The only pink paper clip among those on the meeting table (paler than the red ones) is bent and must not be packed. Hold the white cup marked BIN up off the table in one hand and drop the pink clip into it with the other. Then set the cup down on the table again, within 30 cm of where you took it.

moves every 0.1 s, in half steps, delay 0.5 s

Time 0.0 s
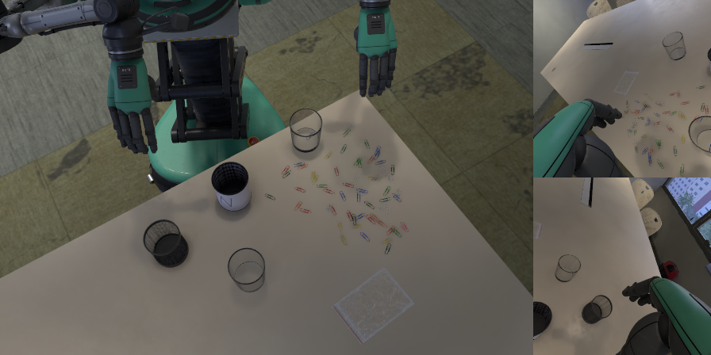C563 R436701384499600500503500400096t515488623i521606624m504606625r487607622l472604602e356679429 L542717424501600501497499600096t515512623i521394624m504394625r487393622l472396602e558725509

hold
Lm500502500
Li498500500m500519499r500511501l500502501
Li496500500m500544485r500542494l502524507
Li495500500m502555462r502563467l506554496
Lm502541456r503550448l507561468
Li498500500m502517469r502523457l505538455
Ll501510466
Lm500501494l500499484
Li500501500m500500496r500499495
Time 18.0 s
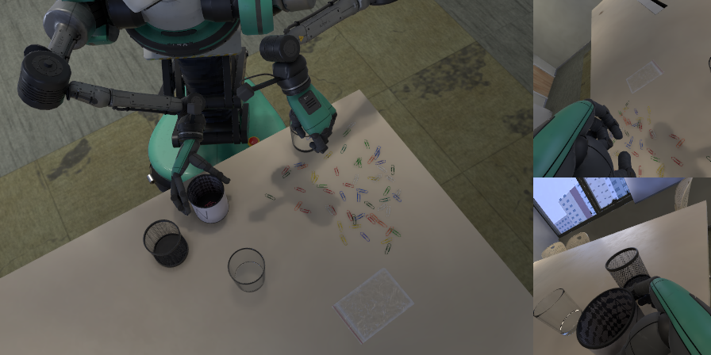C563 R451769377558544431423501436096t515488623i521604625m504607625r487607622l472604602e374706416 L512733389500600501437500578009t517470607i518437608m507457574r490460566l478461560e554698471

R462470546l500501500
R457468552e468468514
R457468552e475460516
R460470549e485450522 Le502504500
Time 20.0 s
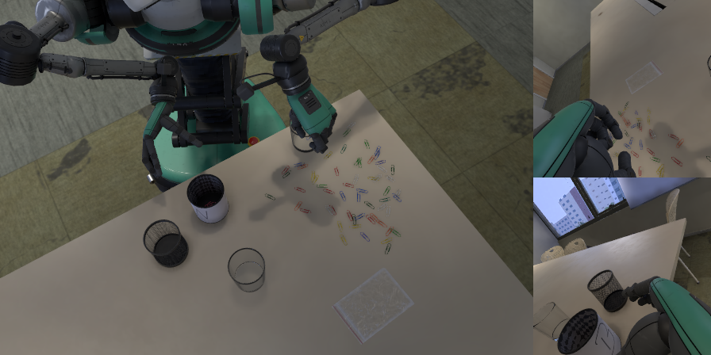C563 R435757396558544431423501436096t515488623i521604625m504607625r487607622l472604602e363692422 L512733389500600500438500578009t517470607i518437608m507457574r490460566l478461560e554698471

done
